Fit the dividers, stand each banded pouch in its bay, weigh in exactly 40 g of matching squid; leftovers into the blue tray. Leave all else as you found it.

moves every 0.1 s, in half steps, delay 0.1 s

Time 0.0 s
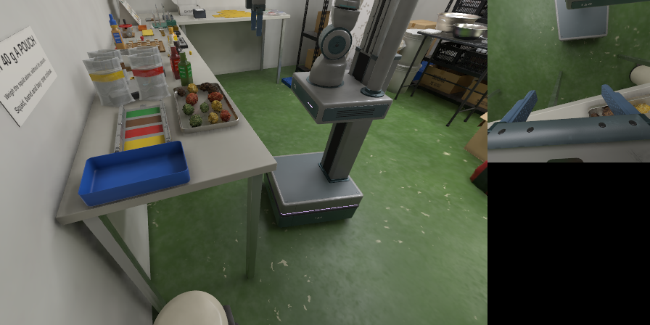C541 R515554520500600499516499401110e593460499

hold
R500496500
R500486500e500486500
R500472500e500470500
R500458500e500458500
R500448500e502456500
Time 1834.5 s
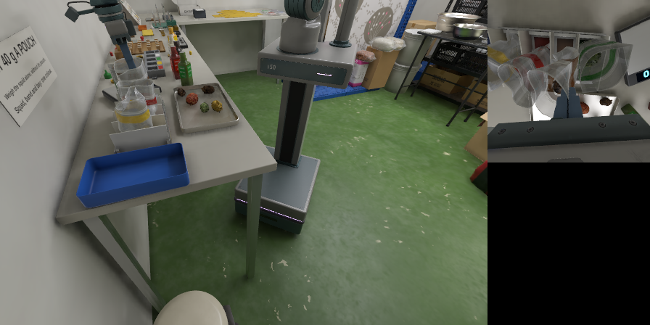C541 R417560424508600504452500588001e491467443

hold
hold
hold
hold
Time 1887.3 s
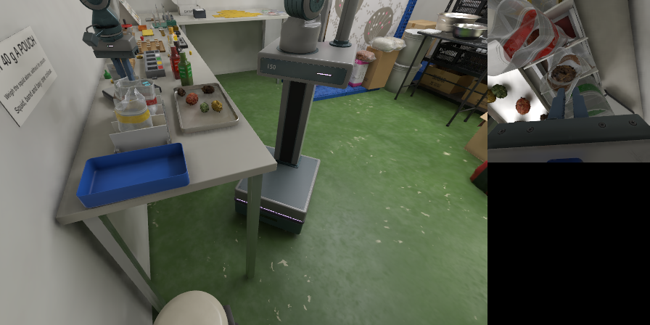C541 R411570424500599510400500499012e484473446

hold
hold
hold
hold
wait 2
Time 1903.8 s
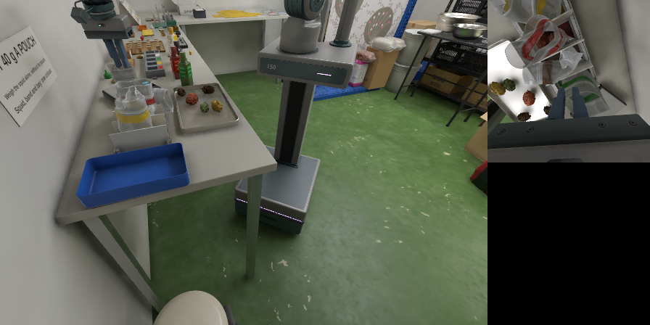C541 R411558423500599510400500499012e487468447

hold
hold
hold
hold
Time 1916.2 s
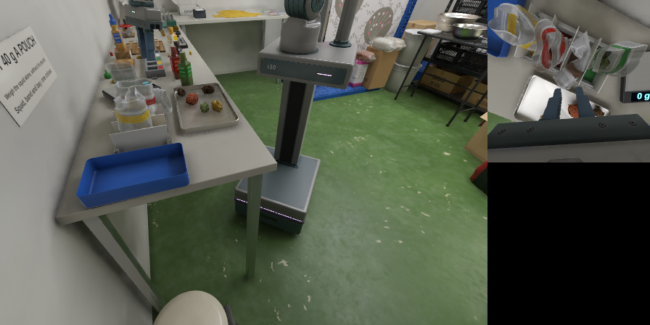C541 R431553426488599488426499567024e507446455

hold
hold
hold
hold
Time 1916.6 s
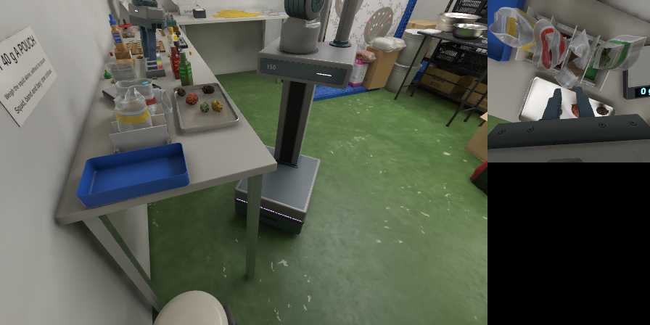C541 R432553426487598488429500570024e508445455

hold
hold
hold
hold
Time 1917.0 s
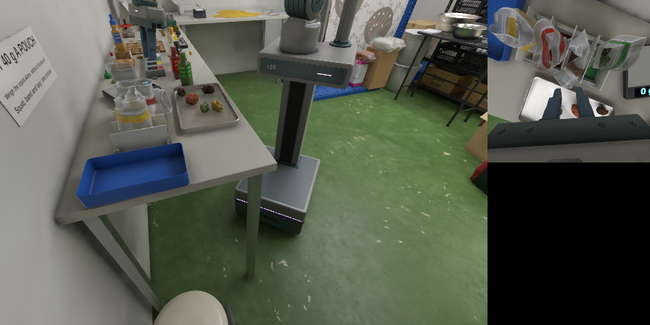C541 R432553426488598488428500570024e508445455

hold
hold
hold
hold
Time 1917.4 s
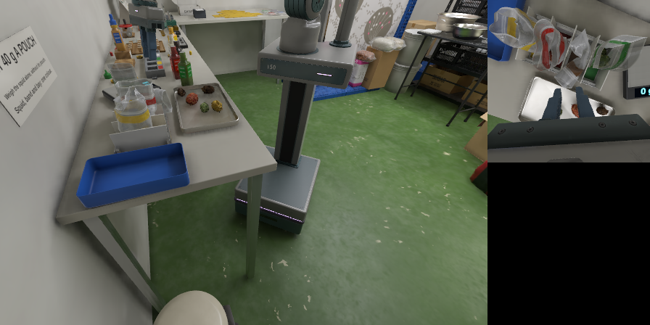C541 R432553426488598488428500570024e508445455

hold
hold
hold
hold
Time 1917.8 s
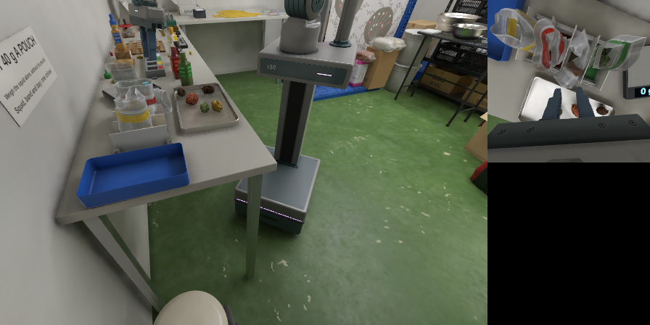C541 R432553426488598488428500570024e508445455

hold
hold
hold
hold
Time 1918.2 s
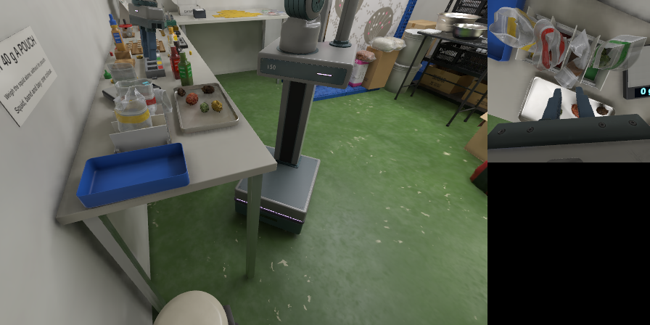C541 R432553426488598488428500570024e508445455

hold
hold
hold
hold
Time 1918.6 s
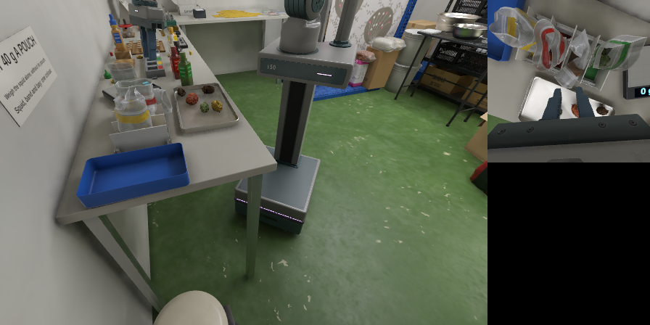C541 R432553426488598488428500570024e508445455

hold
hold
hold
hold
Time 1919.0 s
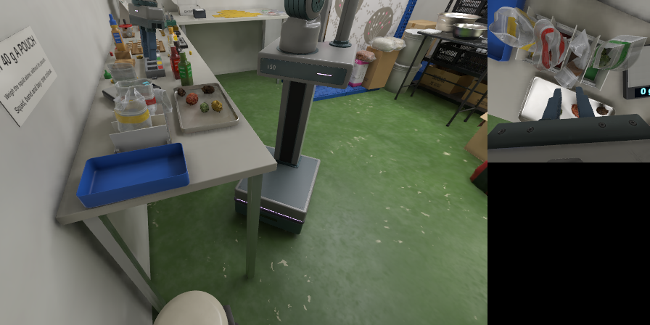C541 R432553426488598488428500570024e508445455

hold
hold
hold
hold
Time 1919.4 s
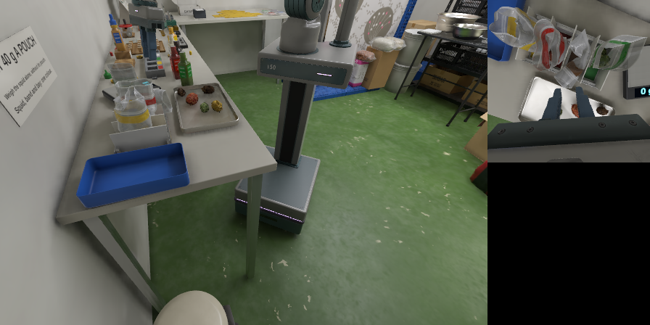C541 R432553426488598488428500570024e508445455

hold
hold
hold
hold
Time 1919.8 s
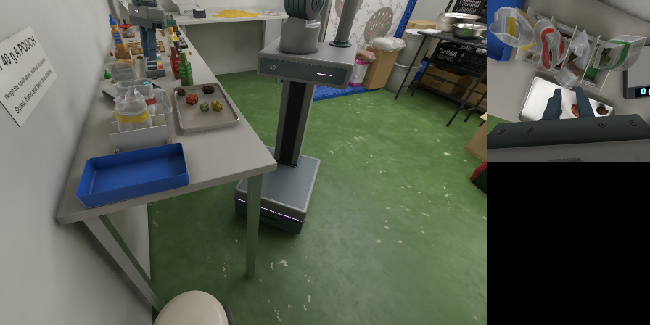C541 R432553426488598488428500570024e508445455

hold
hold
hold
hold
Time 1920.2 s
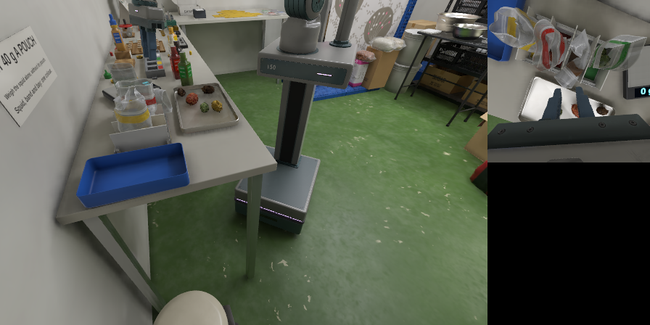C541 R432553426488598488428500570024e508445455

hold
hold
hold
hold
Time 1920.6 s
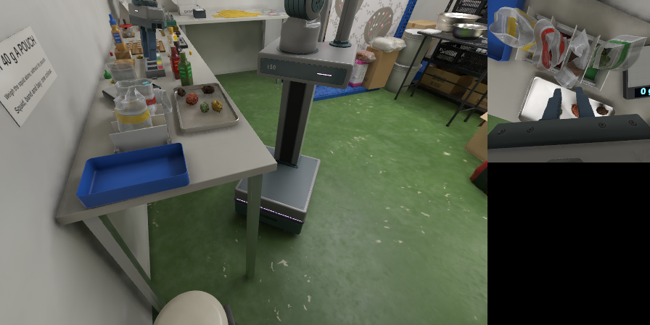C541 R432553426488598488428500570024e508445455

hold
R501506502499500503500
R499514503499500507500
R498522505501500513500
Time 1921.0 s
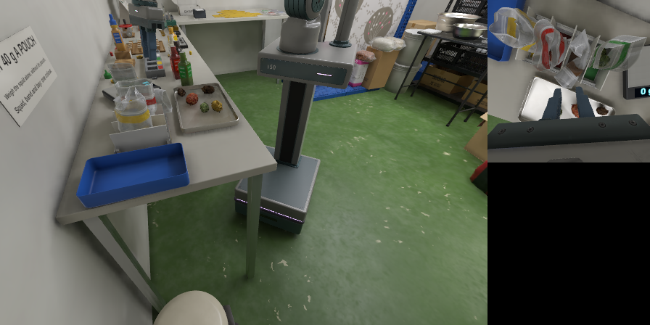C541 R432553426487598488428499570024e508445455

R499528507502500519500e503496503
R500532509501500523500
R500532511499498527500
R505532511499496529500
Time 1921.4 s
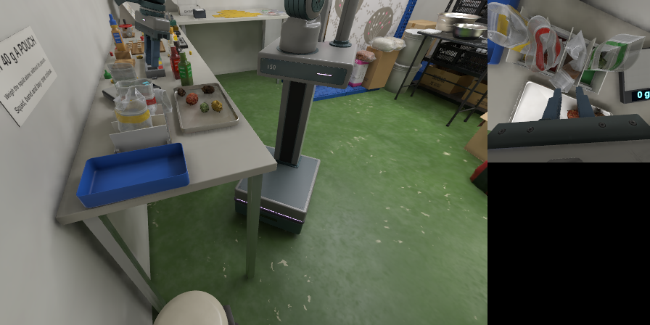C541 R432558427477597488429492570024e509444455

R509530511499496533500
R516524511498494536500
R520516511497492534500
R524508509497492532500e511494504
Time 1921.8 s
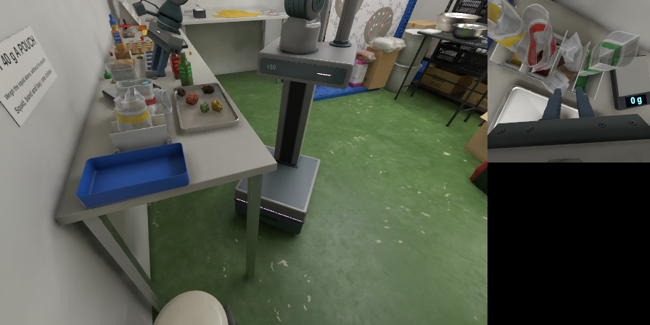C541 R433564430458590487430477568024e511443455

R529502507495492533500
R533496501494490531500
R532490503494490527500
R528488503495492524500
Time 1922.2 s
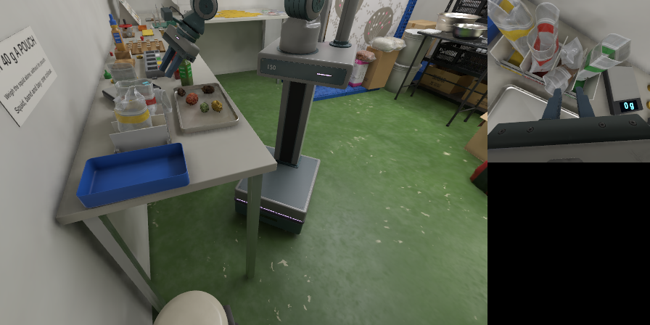C541 R439565431437576481434462564024e513442456

R527488501495494519500
R523490499496494515500
R515492500497496508500
hold
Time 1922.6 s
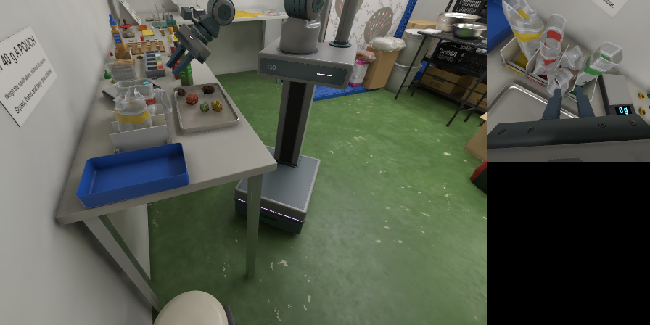C541 R445562432429565475436455562024e514441456

hold
R500500500
hold
hold
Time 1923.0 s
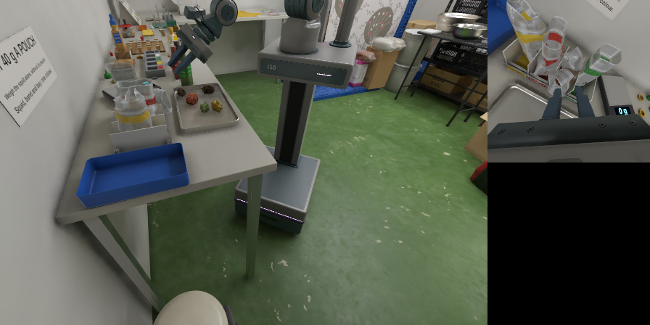C541 R446562432428564474437454562024e515441456

hold
hold
R502528499491506510500
R505558498485514520500
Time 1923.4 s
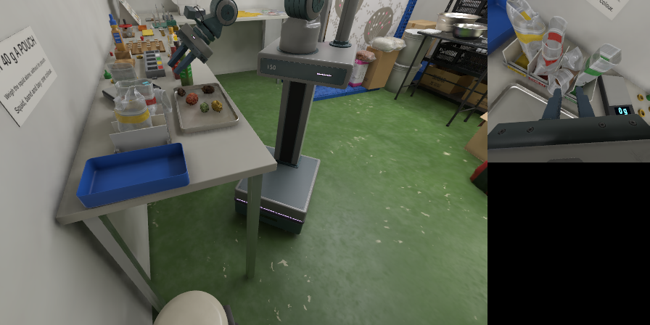C541 R446562432428564474437454562024e515441456

R508580499480520524500
R508578499478522525500
R508572503480522524500e426622430
R508564503484518522500e427612458
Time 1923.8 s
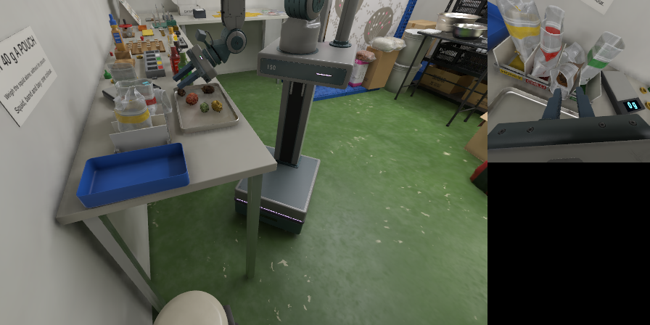C541 R447575432416549476452454575024e501458442

R503540503490512513500e451574487
hold
R500498500499500503500
hold
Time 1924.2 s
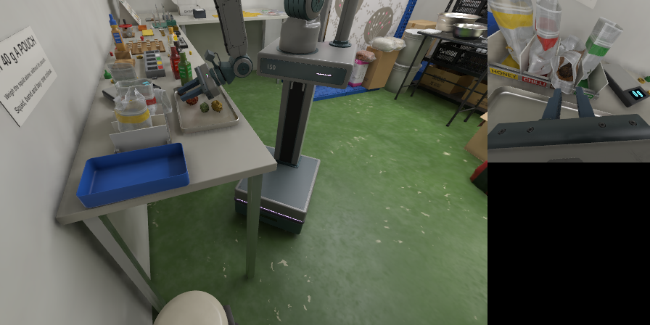C541 R447584432410539481464456582024e491474436

hold
hold
hold
hold
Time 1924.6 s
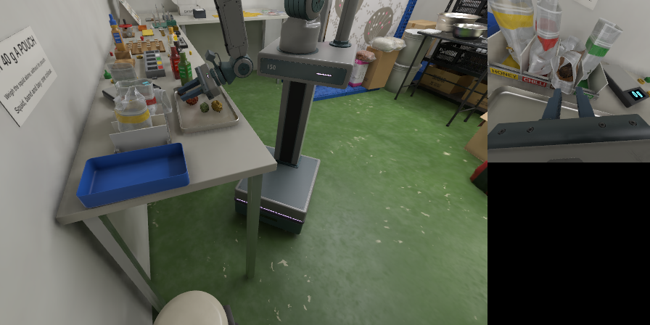C541 R448583432410538480463456582024e491474436

hold
hold
hold
hold
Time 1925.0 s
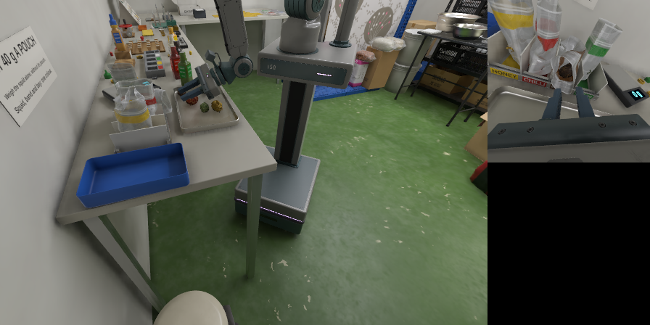C541 R448583432410538480463456582024e491474436

hold
hold
hold
hold
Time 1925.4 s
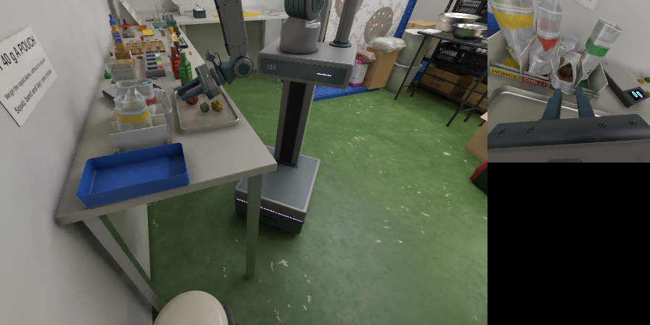C541 R448583432410538480463456582024e491474436

hold
hold
hold
hold
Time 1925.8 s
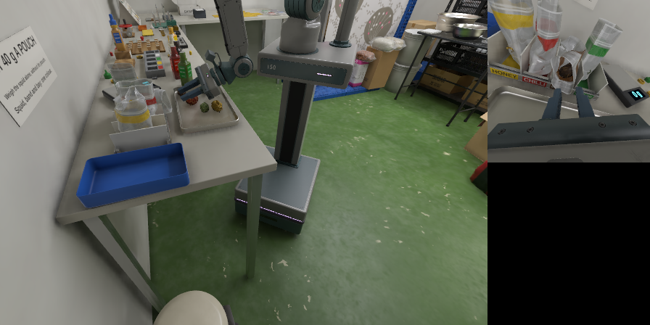C541 R448583432410538480463456582024e491474436

hold
hold
hold
hold
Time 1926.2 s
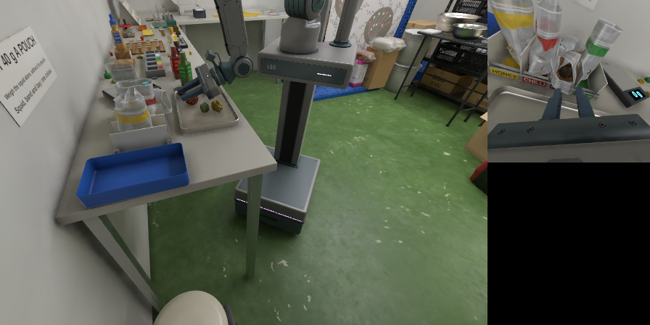C541 R448583432410538480463456582024e491474436

hold
hold
hold
hold
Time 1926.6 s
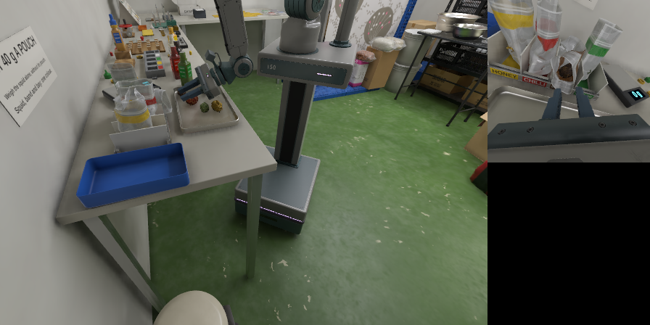C541 R448583432410538480463456582024e491474436

hold
hold
hold
hold
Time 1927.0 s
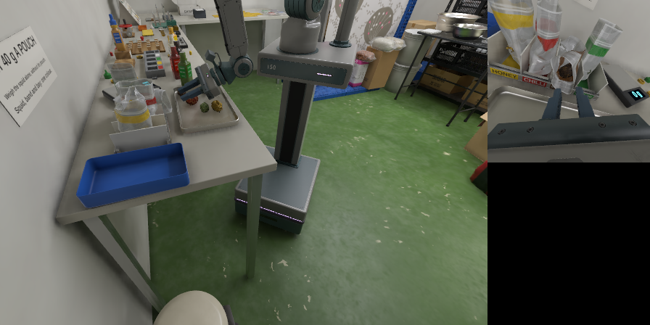C541 R448583432410538480463456582024e491474436

hold
hold
hold
hold
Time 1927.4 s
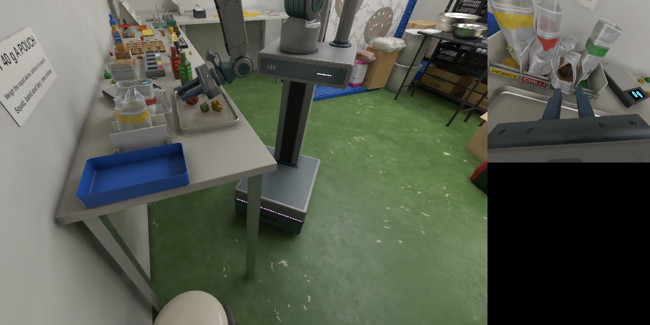C541 R448583432410538480463456582024e491474436

hold
hold
hold
hold
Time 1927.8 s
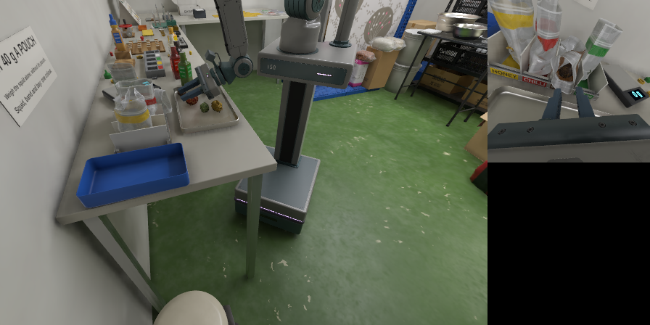C541 R448583432410538480463456582024e491474436

hold
hold
hold
hold
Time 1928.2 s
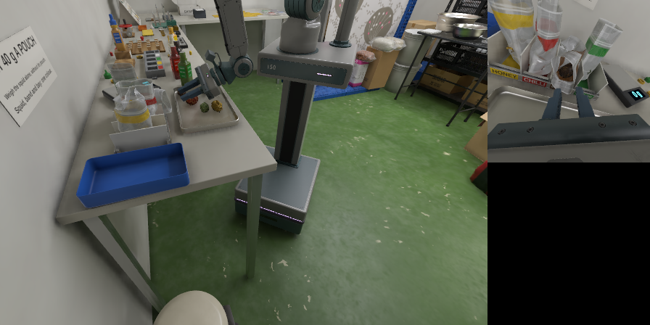C541 R448583432410538480463456582024e491474436

hold
hold
hold
hold
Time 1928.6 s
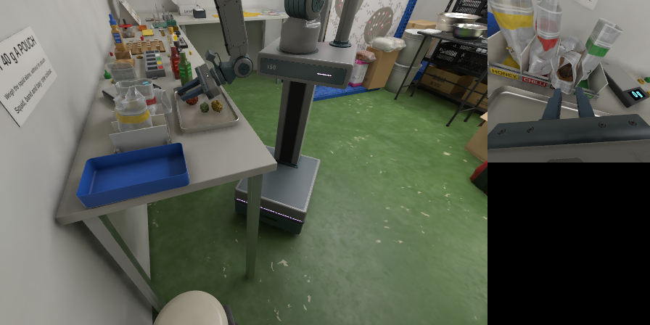C541 R448583432410538480463456582024e491474436

hold
hold
hold
hold
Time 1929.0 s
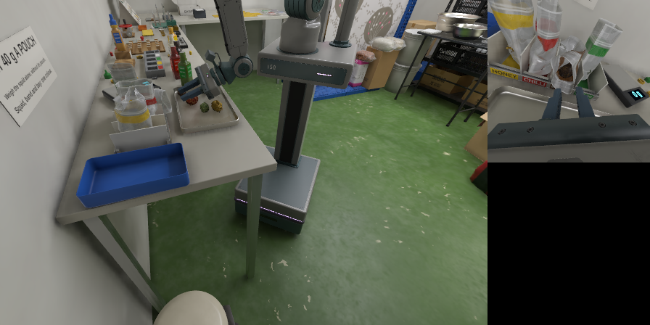C541 R448583432410538480463456582024e491474436

hold
hold
R477500497
R456502493
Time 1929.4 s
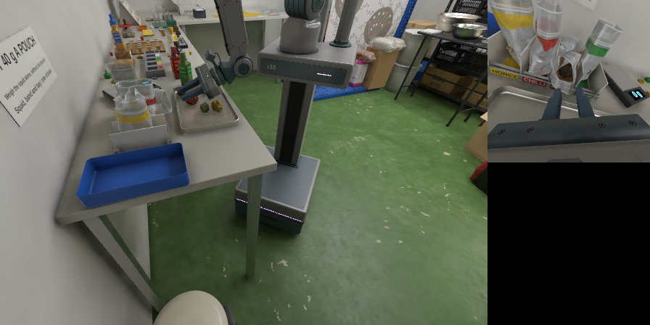C541 R448583432410538480463456582024e491474436

R447504493
R456508493
R464510492
R466512491500500500496
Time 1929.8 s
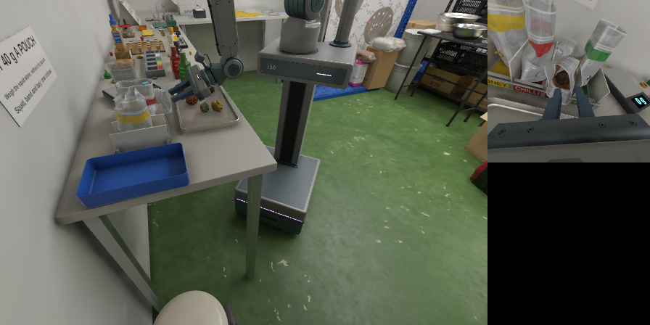C541 R439585431410538481463456582024e489474439

R466514493
R469512494
R481508497
hold
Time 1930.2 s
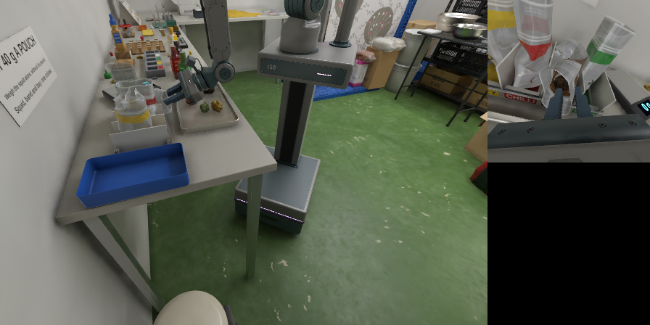C541 R432587429410538481464456582020e487477439

R500500500
hold
hold
hold
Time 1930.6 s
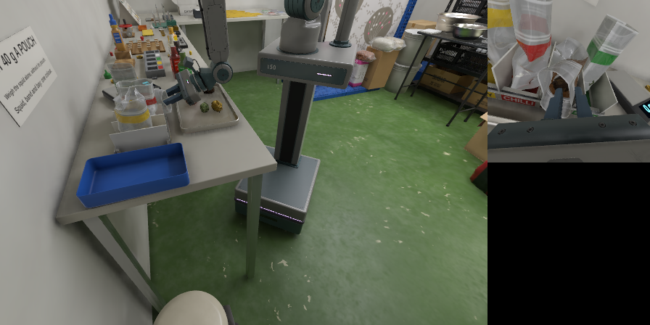C541 R431588429410538481464456582020e486477439

hold
hold
hold
hold
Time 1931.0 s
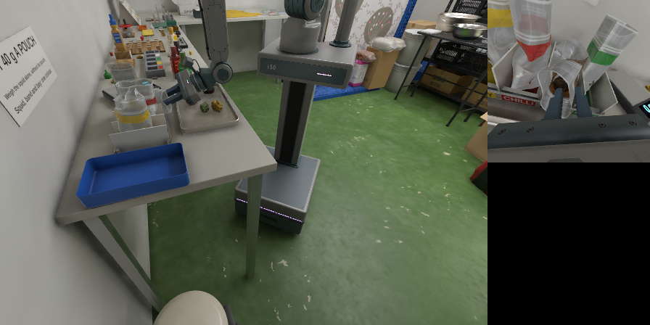C541 R431588429410538481464456582020e486477439

hold
hold
hold
hold
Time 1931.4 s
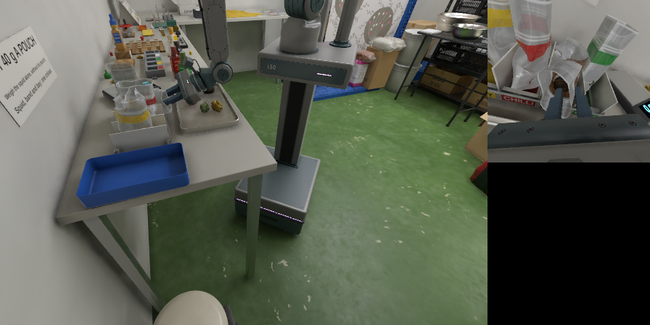C541 R431588429410538481464456582020e486477439

hold
hold
hold
hold
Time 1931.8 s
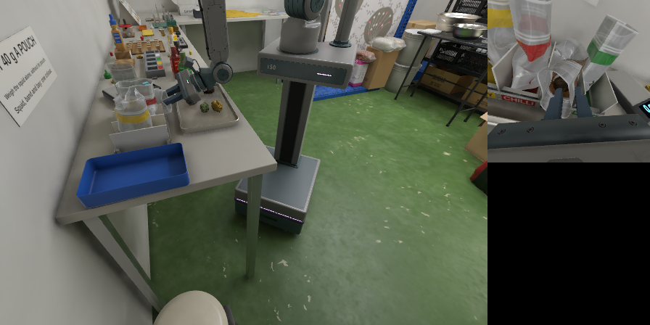C541 R431588429410538481464456582020e486477439

hold
hold
hold
hold
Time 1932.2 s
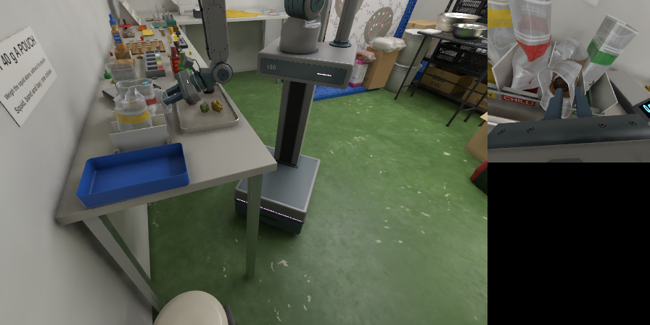C541 R431588429410538481464456582020e486477439

hold
hold
hold
hold
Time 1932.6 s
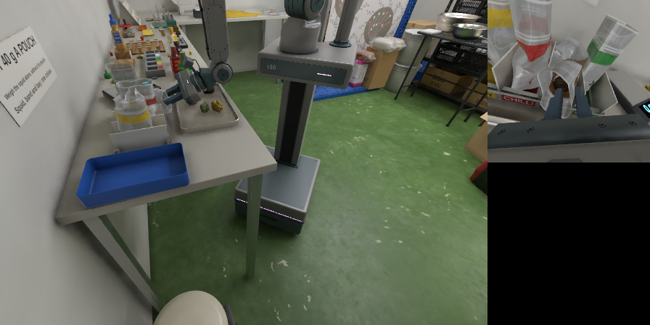C541 R431588429410538481464456582020e486477439

hold
hold
hold
hold
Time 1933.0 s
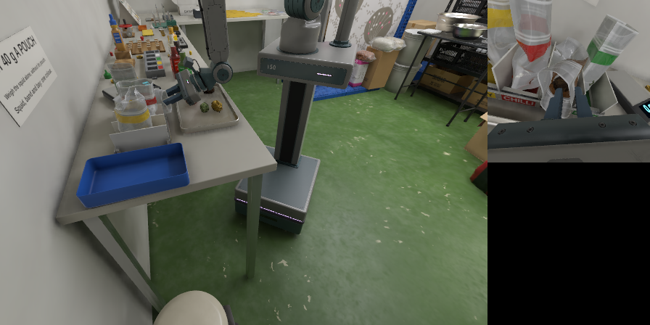C541 R431588429410538481464456582020e486477439

hold
hold
hold
hold
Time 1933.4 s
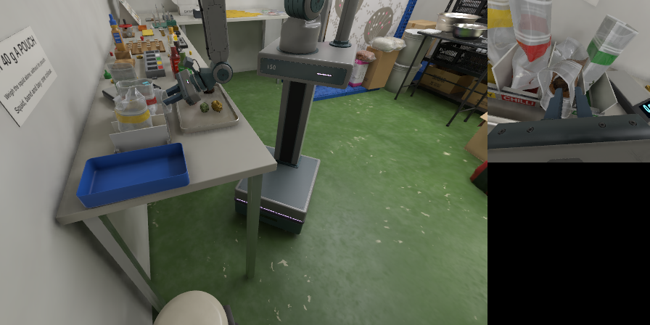C541 R431588429410538481464456582020e486477439

hold
hold
hold
hold
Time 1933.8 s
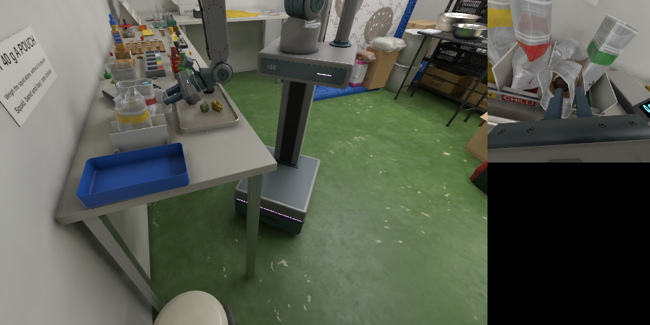C541 R431588429410538481464456582020e486477439

hold
hold
hold
hold
